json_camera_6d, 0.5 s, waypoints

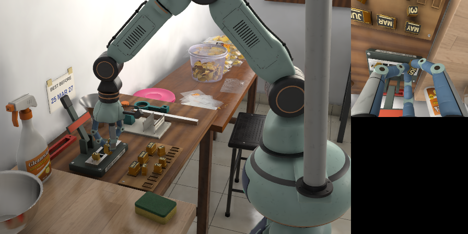R -201 84 1305, -6 90 42, -64 29 -71, 11, tips 0 -9 142, 16 4 145, -15 4 145. Base. Camera 764, 0 -89 -46
{"arm": {"position": [-0.201, 0.084, 1.305], "rotation": [0.763, 0.313, -0.566, -0.644, 0.289, -0.708], "gripper": 0.011, "thumb": [0.000, -0.009, 0.142], "index": [0.016, 0.004, 0.145], "middle": [-0.015, 0.004, 0.145]}, "base": [0.000, 0.000, 0.000]}

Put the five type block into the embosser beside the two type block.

{"arm": {"position": [-0.234, 0.070, 1.332], "rotation": [0.928, 0.203, -0.313, -0.367, 0.345, -0.864], "gripper": 0.000, "thumb": [0.000, -0.008, 0.142], "index": [0.003, 0.001, 0.139], "middle": [-0.003, 0.002, 0.140]}, "base": [0.000, 0.000, 0.000]}
